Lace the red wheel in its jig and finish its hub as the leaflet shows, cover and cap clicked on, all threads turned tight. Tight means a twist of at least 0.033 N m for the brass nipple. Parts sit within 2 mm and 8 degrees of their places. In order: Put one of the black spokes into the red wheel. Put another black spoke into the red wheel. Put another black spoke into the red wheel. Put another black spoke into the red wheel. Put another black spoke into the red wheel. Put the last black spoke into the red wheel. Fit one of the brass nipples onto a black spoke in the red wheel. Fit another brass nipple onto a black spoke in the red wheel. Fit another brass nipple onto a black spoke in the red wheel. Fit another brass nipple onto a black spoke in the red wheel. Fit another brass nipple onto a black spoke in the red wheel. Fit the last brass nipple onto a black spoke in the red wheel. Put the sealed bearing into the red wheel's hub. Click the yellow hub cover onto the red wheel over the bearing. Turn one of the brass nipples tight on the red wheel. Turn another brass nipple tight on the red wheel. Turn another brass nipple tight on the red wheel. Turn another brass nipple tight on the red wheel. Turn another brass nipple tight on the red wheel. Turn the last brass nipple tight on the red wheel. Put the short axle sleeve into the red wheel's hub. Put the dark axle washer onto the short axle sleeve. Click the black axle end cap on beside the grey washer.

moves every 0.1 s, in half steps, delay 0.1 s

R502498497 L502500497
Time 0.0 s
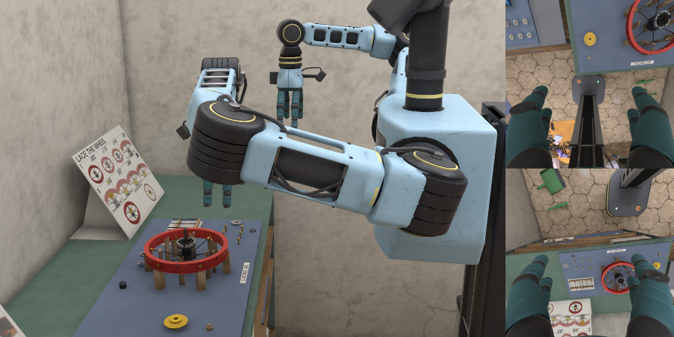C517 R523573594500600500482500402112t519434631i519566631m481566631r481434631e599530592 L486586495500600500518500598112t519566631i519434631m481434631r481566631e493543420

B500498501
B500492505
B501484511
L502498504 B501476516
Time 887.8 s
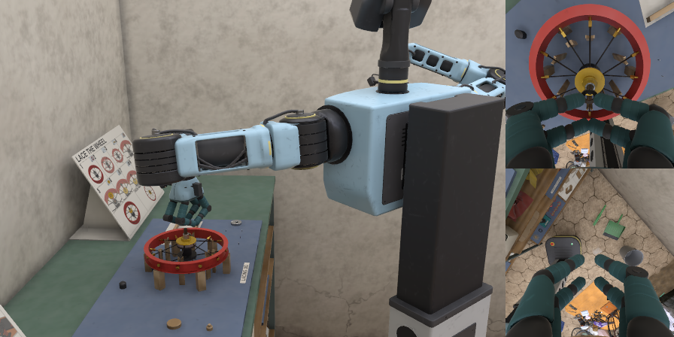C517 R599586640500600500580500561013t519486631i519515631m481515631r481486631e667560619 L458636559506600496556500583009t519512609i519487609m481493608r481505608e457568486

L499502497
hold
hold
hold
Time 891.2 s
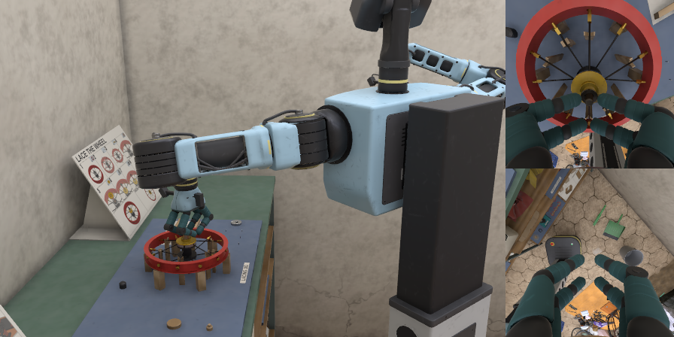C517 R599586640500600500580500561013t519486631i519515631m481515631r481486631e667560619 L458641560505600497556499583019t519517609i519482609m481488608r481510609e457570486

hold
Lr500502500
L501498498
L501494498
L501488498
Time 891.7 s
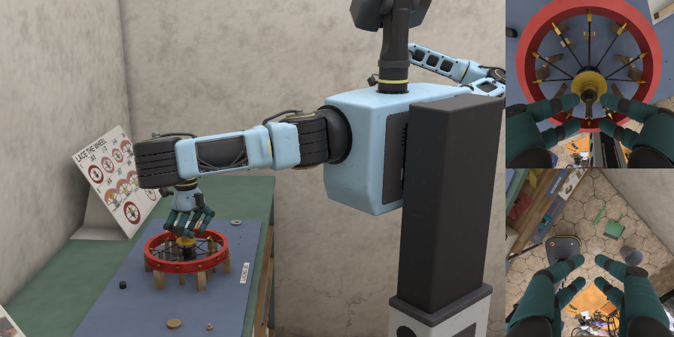C517 R599586640500600500580500561013t519486631i519515631m481515631r481486631e667560619 L458641560505600497556499583022t519519609i519481609m481481609r481519609e457570486

L501482498
L501480498
L501484498
hold
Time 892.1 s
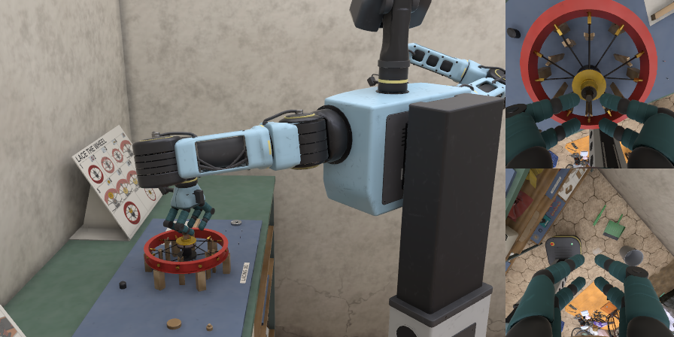C517 R599586639500600500580500561013t519486631i519515631m481515631r481486631e667560619 L458639560505600497556499583022t519519609i519481609m481481609r481519609e457569486

hold
hold
L501482498
L501462498
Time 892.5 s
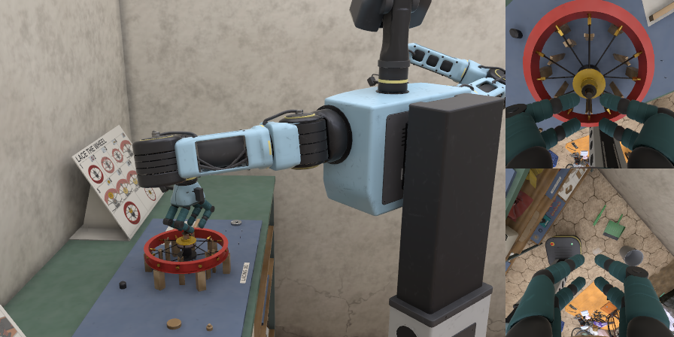C517 R599586640500600500580500561013t519486631i519515631m481515631r481486631e667560619 L458638560505600497556499583022t519519609i519481609m481481609r481519609e457569486

L501444498
L501436498e498478499
L501442498
L501452498
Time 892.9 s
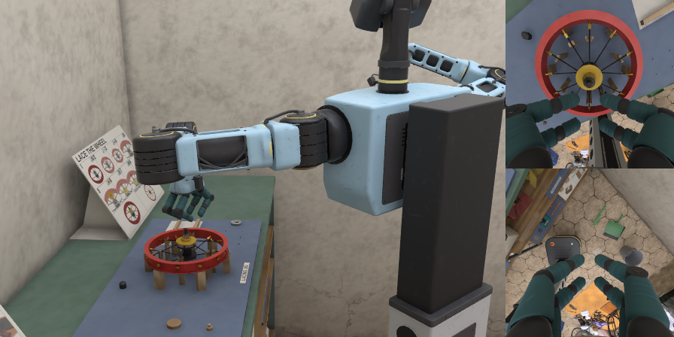C517 R599586639500600500580500561013t519486631i519515631m481515631r481486631e667560619 L458629560505600498556499583022t519519609i519481609m481481609r481519609e457567485

L501472498
L501486498
hold
hold
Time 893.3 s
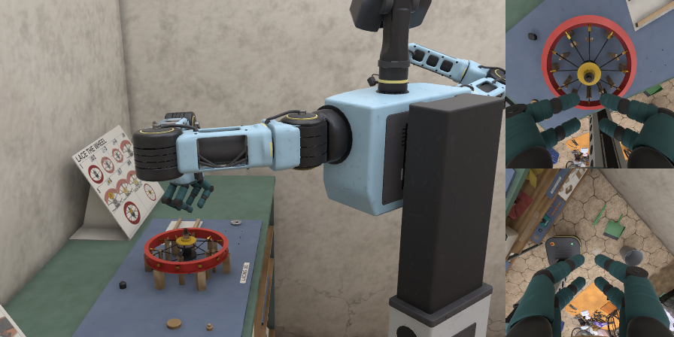C517 R599586640500600500580500561013t519486631i519515631m481515631r481486631e667560619 L458624560505600497556499583022t519519609i519481609m481481609r481519609e457565484

hold
Lt500501501i500499501m500500501
Lt500506508i500494508m500494508r500505508
Lt500519518i500480518m500480518r500520518
Lt500534521i500464521m500464521r500536521
Lt500538514i500463516m500463516r500537516
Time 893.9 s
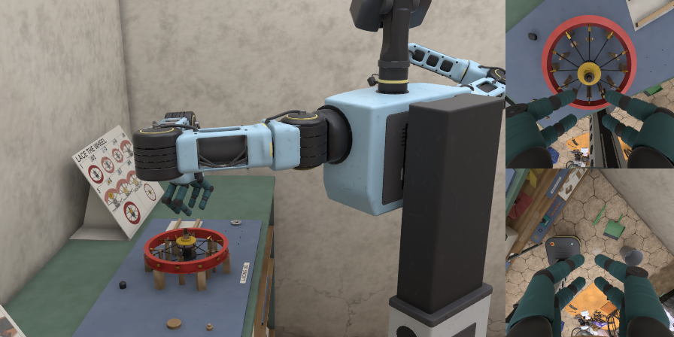C517 R599586640500600500580500561013t519486631i519515631m481515631r481486631e667560619 L458624560505600497556499583057t519537626i519464625m481464625r481536625e457565484

Li500470506m500470506r500531506
Lt500514501m500483501
Lt500506499r500508499
hold
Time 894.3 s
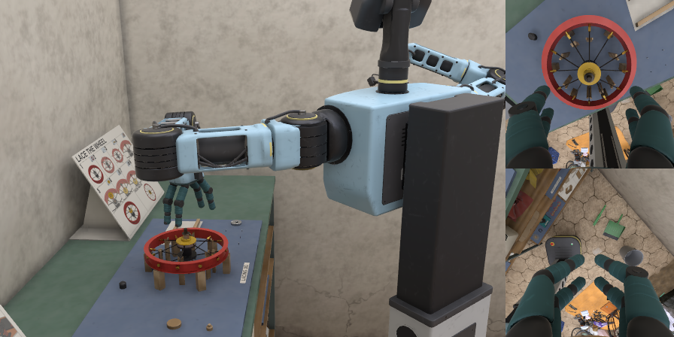C517 R599586640500600500580500561013t519486631i519515631m481515631r481486631e667560619 L458624560505600497556499583112t519565632i519436631m481435631r481565631e457565484

L498500496500504500500t500495499i500506500m500506500r500494500
L480504487502522501500t500488500i500512500m500512500r500488500
L455512474502546501500t500488500i500512500r500488500
L424518460503576502500t500488500i500511500m500511500r500489500
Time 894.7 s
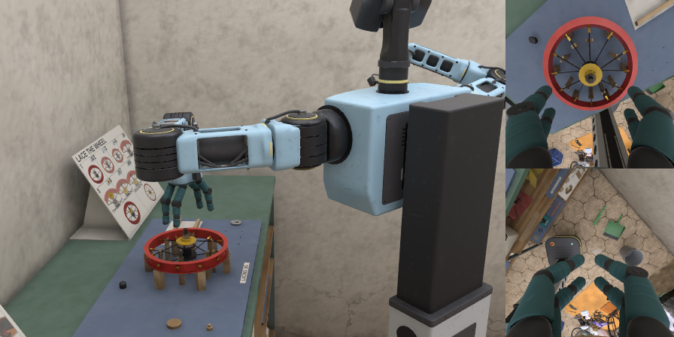C517 R600586640500600500580500561013t519486631i519515631m481515631r481486631e667560619 L455625558505600497566499576095t519556631i519444631m481444632r481556631e457565483

L402524449501598503500t500488500i500511500m500511500r500489500
L390528441500612504500t500488500i500511500m500511500r500489500
L387528439498616503500t500488500i500511500m500511500r500489500
L387528439495618504500t500488500i500511500m500511500r500489500
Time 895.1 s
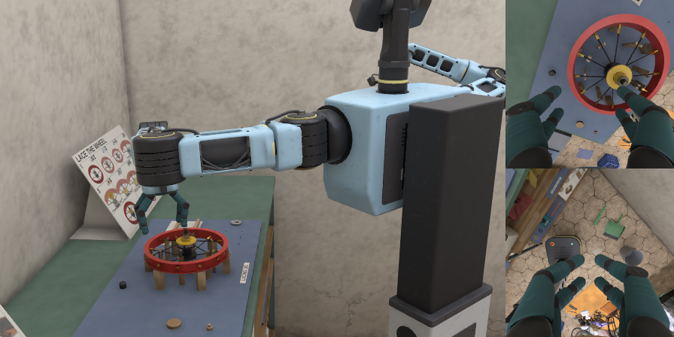C517 R599586639500600500580500561013t519486631i519515631m481515631r481486631e668560619 L440629551502600496595500532073t519543631i519455631m481454632r481546631e459566479

L389530440493618503500t500488500i500511500m500511500r500489500
L394540444491612504500t500488500i500512500m500511500r500488500
L406554451491600504500t500488500i500512500m500511500r500488500
L436574467493568503500t500495500i500512500m500512500r500488500
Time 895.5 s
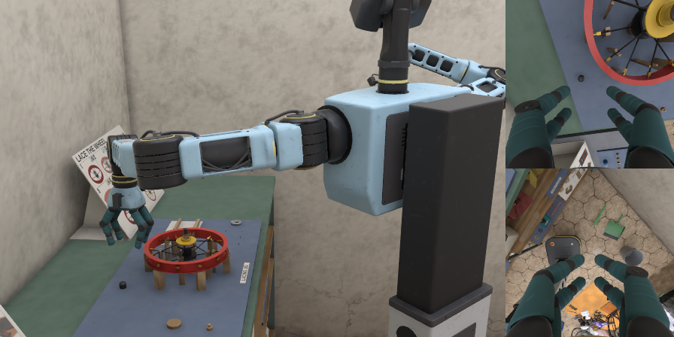C517 R599586639500600500580500561013t519486631i519515631m481515631r481486631e668560619 L421635541497600493594500465046t519529631i519467631m481466632r481533631e459567478

L467590482496536502500t500495500i500506500m500511500r500494500e492512524
L489586491498514503500t500497500i500506500m500506500r500494500e495516523
L498570496t500496499i500506498m500505498r500494498e496514518
L503554499t500489496i500518494m500516494r500482494
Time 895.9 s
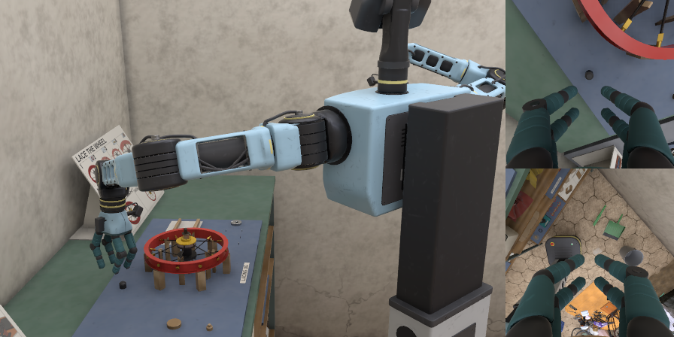C517 R599586639500600500580500561013t519486631i519515631m481515631r481486631e667560619 L414649538495599491583499444030t519522631i519476631m481477632r481524631e458569482

L503544499t500499500i500501500m500501500r500498500
L503526499t500502501m500498501
hold
hold
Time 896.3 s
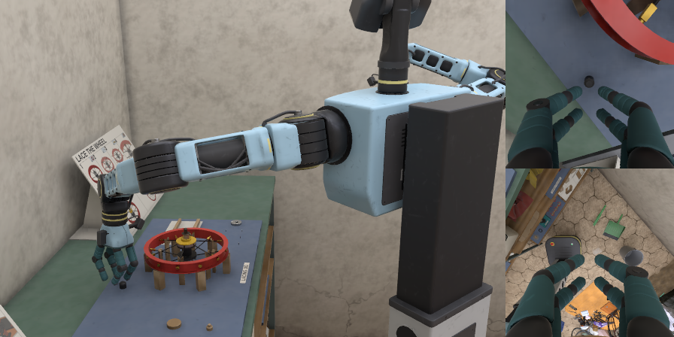C517 R599586639500600500580500561013t519486631i519515631m481515631r481486631e667560619 L414656538494599491583500444024t519520631i519480631m481480631r481520631e458572484

hold
L501500498
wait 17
L502508501
L502518501
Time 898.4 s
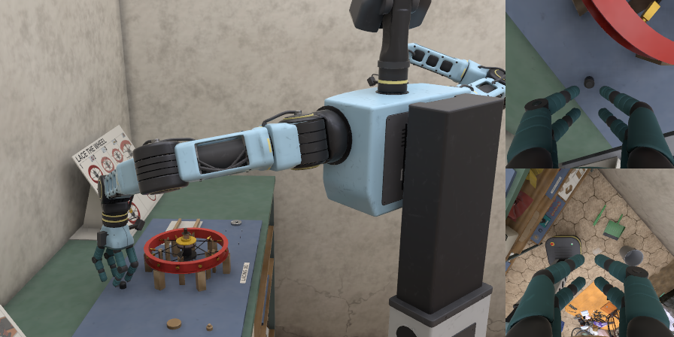C517 R599586639500600500580500561013t519486631i519515631m481515631r481486631e667560619 L414656538494599491583500444026t519521631i519478631m481479631r481521631e458572484

L502524501
L500522500
L502518501
L503514499
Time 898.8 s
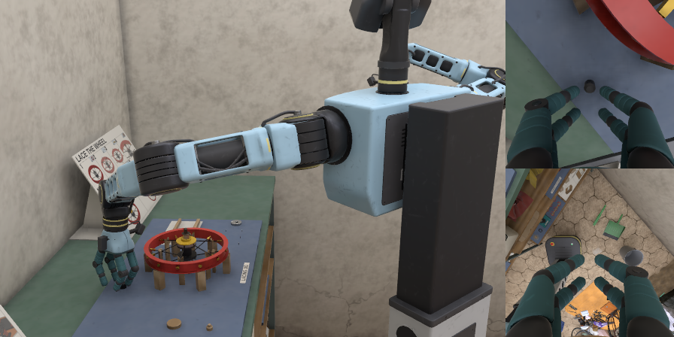C517 R599586639500600500580500561013t519486631i519515631m481515631r481486631e667560619 L414660538494599491583500444027t519521631i519478631m481479631r481521631e457573486

hold
hold
hold
Lt500495500i500505500m500505500r500495500
hold
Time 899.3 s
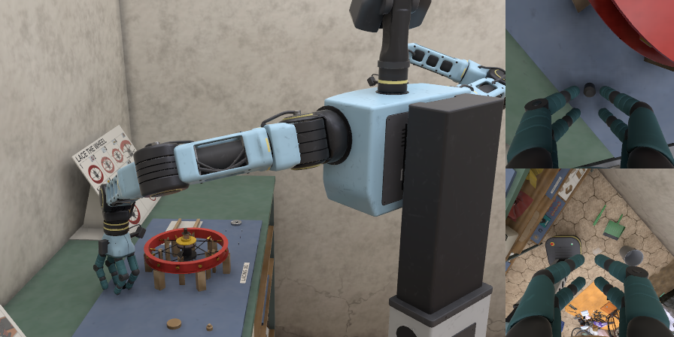C517 R599586639500600500580500561013t519486631i519515631m481515631r481486631e667560619 L414662538494599491583500444027t519521631i519478631m481479631r481521631e457574486

Lt500495500i500505500r500495500
Lt500495500i500505500m500505500r500495500
Lt500495500i500505500m500505500r500495500
Lt500495500i500505500m500505500r500495500
